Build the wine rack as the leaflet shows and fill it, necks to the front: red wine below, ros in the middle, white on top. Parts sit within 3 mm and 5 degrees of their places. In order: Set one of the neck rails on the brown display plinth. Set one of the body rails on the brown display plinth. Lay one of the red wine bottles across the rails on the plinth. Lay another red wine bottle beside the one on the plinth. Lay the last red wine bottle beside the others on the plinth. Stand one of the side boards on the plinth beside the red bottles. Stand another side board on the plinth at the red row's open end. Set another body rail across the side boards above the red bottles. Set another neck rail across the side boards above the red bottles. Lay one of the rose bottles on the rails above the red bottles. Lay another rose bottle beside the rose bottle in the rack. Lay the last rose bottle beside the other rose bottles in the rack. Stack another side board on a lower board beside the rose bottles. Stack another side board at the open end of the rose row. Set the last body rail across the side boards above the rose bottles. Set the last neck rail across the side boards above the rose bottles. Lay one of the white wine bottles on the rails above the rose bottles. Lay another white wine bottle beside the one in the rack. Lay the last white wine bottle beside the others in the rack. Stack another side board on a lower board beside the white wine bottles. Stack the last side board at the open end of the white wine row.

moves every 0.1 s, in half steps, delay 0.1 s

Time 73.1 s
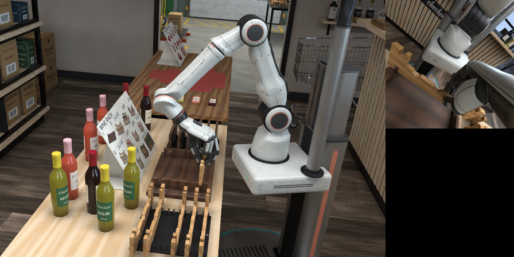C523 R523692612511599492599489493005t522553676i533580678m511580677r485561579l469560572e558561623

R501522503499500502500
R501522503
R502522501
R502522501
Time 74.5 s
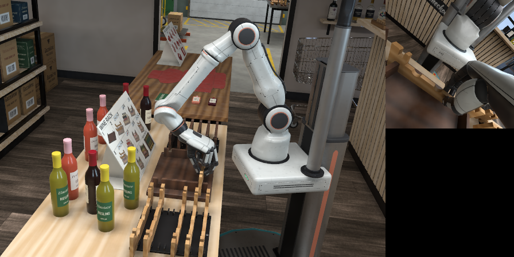C523 R522704612509599492599490492006t522553676i534580678m510580678r485561579l469560572e550565622

Rt500499500i500502500m501501500
Rt500499499i500502499m500502499
Rt500498500i500502500m500502500
Rt500493500i500506500m499507500r500498505l501497503
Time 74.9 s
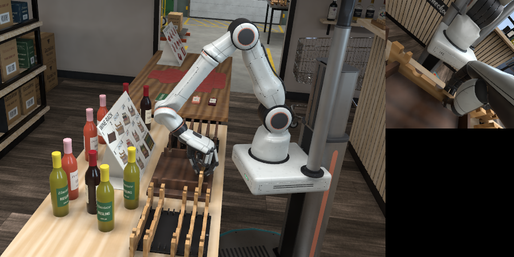C523 R522704612510599492599490493011t522550676i534583678m511583678r485561579l469560572e550565622

Rt500494500i500505500m499506500l500498504
Rt500496500m499504500r500498510l501497508
Ri500501500r500498507l501499504
R502488501r500500505l502497505
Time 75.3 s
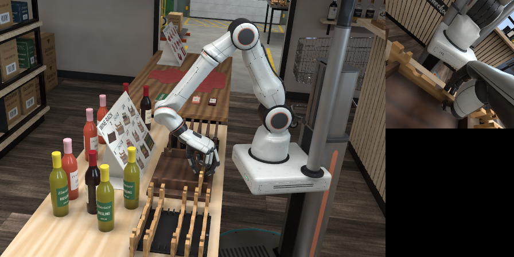C523 R522704612509599492599490493023t522544676i534588678m510589678r486558588l469556579e550565622

R502472501r500500503l501499504
R501458498499496502500t500502500m499499500r500500504l501500505
R500452496499490502500t500507499i499498500m499497499r500499501l500501501
R498454490499480502500t500502500i500499500m500499500r500499501l500501501
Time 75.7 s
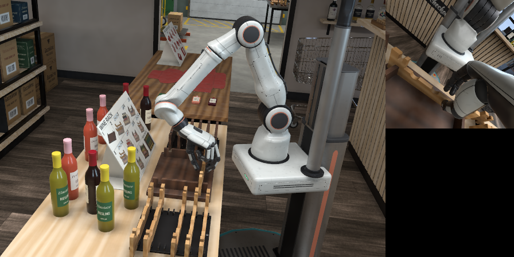C523 R522697612509599492599491495022t522545676i534588678m509588678r486558593l470555584e554563622

R494462481497464505500t500506498i499496499m500497499r500500498l500501498
R491466473496454507500t499497500i501500500m500501500r500500501l500500501
R493470469498448508500t499497501i500500501
R492476467498446508500i500502501m500501501
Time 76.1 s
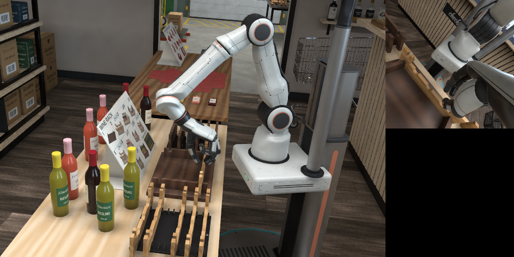C523 R521689607506599491597496523016t522549675i534586678m509586677r486557593l469556584e562560620

R492478464496446507500
R490478463495448509500
R491480461495448509500l501500500
R492484460496448507500
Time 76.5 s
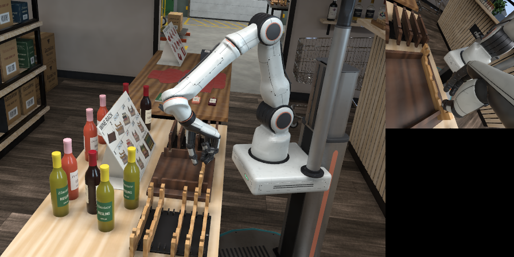C523 R519684599503600491579503561020t521546677i533587678m509587678r486557593l469555584e569558616

R488488458496448507500
R486490457495448509500
R487494455498448508500
R488498453498446508500
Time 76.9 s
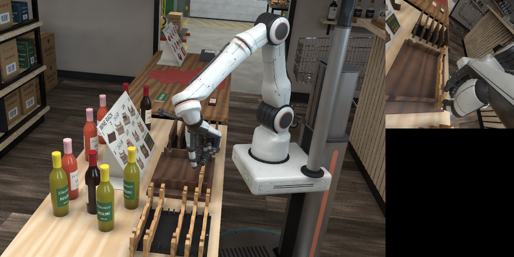C523 R516681589502599489547509588020t521546677i533587678m509587678r486557593l470555584e573557614

R486500452496446507500
R485500451497448505500
R484502449499448506500
R487504448499446506500
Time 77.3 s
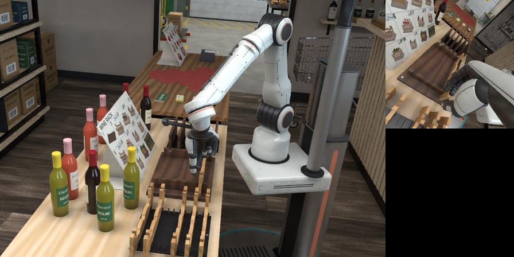C523 R512682577502599489507510599020t521546677i533587678m509587678r486557593l470555584e576557612

R487506446499446506500
R488506444499448506500
R488506444502448505500
R488506444502446505500
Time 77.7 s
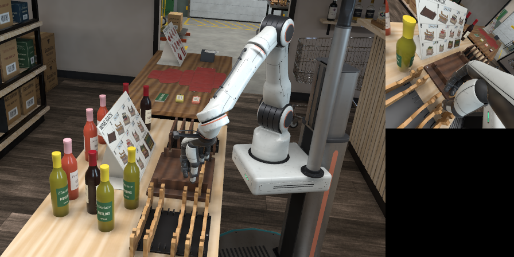C523 R510683564502600491466509594020t521546677i533587678m509587678r486557593l470555584e577558609

R488508444499446506500
R488510444499448506500
R487510443502446505500
R486510445502446505500
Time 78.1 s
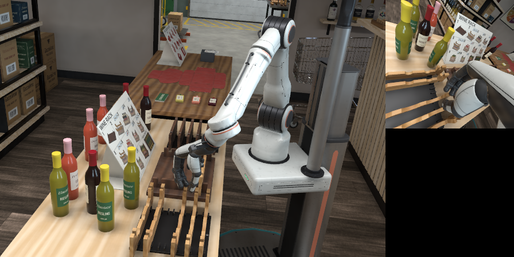C523 R507686551502600495430505572020t521546677i533587678m509587678r486557593l470555584e578558606

R487512446502446505500
R488516449502448505500
R488518449502448505500
R491520452502452505500
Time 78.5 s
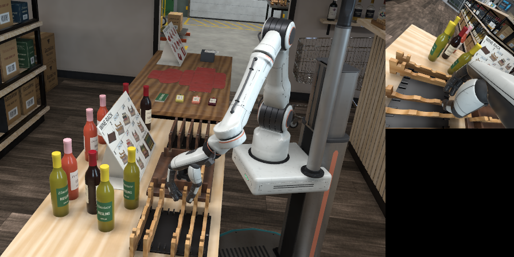C523 R504689539501600499407501537020t521546677i533587678m509587678r486557593l470555584e577559602

R494524459500458504500
R498528474501470503500
R498532490499486502500
R500526500497496501500
